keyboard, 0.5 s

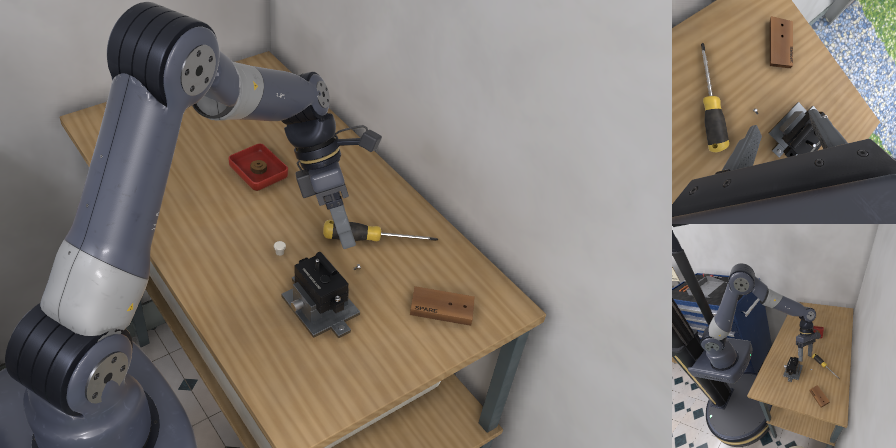R 45 880 881, 32 89 -33, 9 -38 -92, 70. Base. Camera 997, 2 70 71, 100 -4 0

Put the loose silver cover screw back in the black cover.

> d27 f57 w25 i6 q6 j39 x10
